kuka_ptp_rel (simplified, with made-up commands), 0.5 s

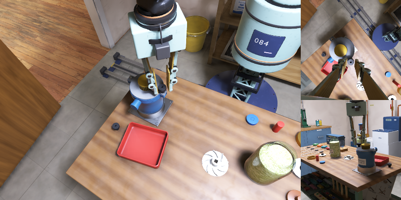R joints 21 32 120 0 29 -63, 631 -231 985, 0 0 -100, -67 75 0, 34. Torso joints 157. Camera 955 -18 1481, -43 -36 -83, -51 85 -11

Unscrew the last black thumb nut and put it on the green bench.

PTP_REL {A1 0.01, A2 -0.01, A3 0.01, A4 0.01, A5 -0.04, A6 44.04}
